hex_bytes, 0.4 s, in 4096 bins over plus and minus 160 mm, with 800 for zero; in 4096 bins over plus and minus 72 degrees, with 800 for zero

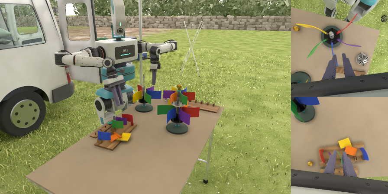R -164 529 1192, 23 96 -19, -64 0 -77, 20. L 63 519 1572, -2 99 13, 17 -13 98, 20. Base. Camera 1527, 0 38 93, 100 1 0

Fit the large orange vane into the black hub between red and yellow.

800800800800800800D7F73F87782C80080062ED7F800800800
